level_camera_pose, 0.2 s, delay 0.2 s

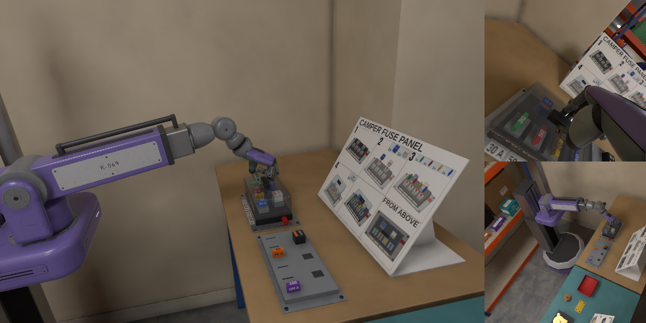R 33 427 911, 2 100 1, 99 -2 16, 10, tips 15 36 121, 23 61 123, 7 61 123, -8 29 64, -17 31 56. Base. Camera 530, -3 36 93, 100 9 0
R508607478502600501599498516010t500500500i500500500m500500500r500500500l500500500 B500500500

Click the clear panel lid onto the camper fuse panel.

R508605478501600501599499515000t502517493i499491498m499491497r500500499l500500501
